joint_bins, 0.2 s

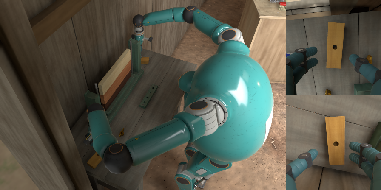R joints 79 59 -75 64 -89 76 94, 573 -361 70, 0 0 -100, -30 96 0, 57, tips 0 -38 146, 12 37 147, -12 37 147. L joints 77 77 -79 107 81 -77 -140, 442 351 85, 1 15 -99, 99 -15 -1, 58, tips 0 38 145, 12 -37 147, -12 -37 147. Torso joints 471. Base. Camera -11 824 1162, 28 -60 -75, -91 -42 0

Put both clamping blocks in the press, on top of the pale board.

128 128 128 128 128 128 128 116 128 128 128 128 128 128 128 128 128 124 129 127 129 124 132 128 116 128 128 128 128 128 128 128 128 128 128 128 128 128
